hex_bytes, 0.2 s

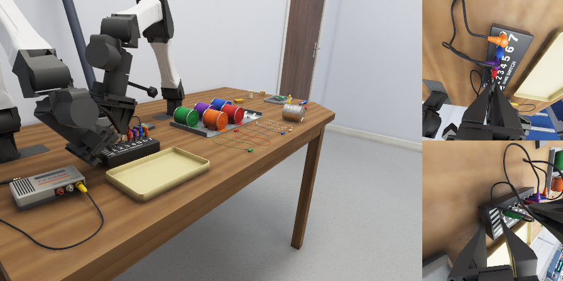R -263 285 615, 41 79 46, 52 -61 60, 34. L -229 241 676, -20 96 -21, 75 1 -66, 10. Camera 314, 1 36 93, 100 -3 0

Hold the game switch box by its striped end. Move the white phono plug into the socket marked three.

8008008008008008009658017FD7ED7F97FC802FFF
